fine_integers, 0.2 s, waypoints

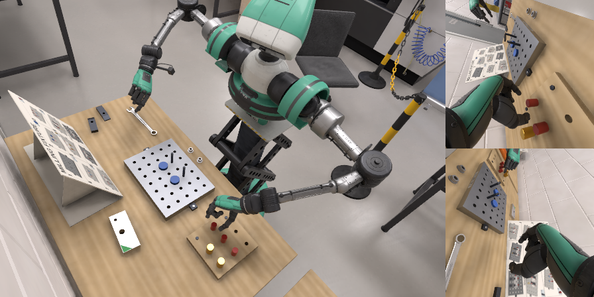R 444 -263 159, 57 -3 -82, 36 90 22, 32, tips 15 14 124, 15 79 125, 6 44 74, -10 40 67, -22 39 60. L 471 281 71, 54 4 -84, -11 99 -3, 29, tips 15 -16 124, 16 -77 125, 6 -43 74, -10 -40 66, -22 -39 59. Base. Camera 850 564 970, -51 -43 -75, -75 64 14
44391,-26305,15900,5649,24780,1391,3224,1522,1399,12409,1537,7892,12544,602,4353,7445,-999,4029,6658,-2157,3940,5994,47097,28126,7114,-1455,25606,62,2876,1513,-1641,12431,1555,-7698,12547,641,-4336,7374,-1001,-4014,6596,-2153,-3912,5922,0,0,0

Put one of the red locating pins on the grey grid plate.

44383,-26302,15903,5650,24779,1393,3223,1529,1401,12409,1534,7903,12543,600,4422,7454,-1005,4031,6662,-2138,3941,6006,46994,28156,5604,-1508,25611,82,2123,1513,-2130,12431,1555,-7207,12547,643,-4352,7330,-1006,-4009,6565,-2080,-3923,5844,15,6,1
